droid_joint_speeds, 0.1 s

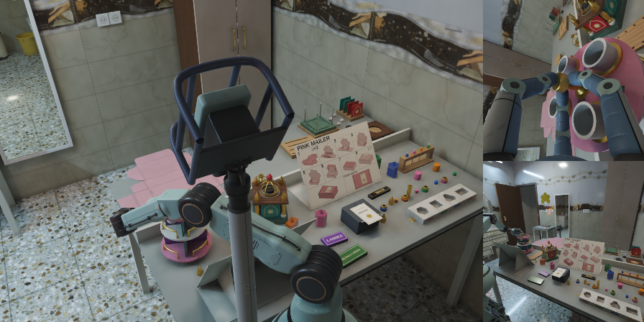R joints -53 61 61 -74 96 -51, 534 338 257, 61 -76 -24, -14 20 -97, 16, tips 0 -17 146, 14 7 147, -14 6 146. Torso joints 308. Base. Camera -751 340 1271, 81 -16 -56, -22 -97 -4

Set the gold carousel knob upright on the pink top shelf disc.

[0.00, 0.04, -0.03, -0.06, 0.05, -0.03, 0.89, 0.000, -0.049, 0.009, 0.030, 0.023, 0.011, -0.031, 0.023, 0.011, 0.000, 0.000, 0.000, 0.00]
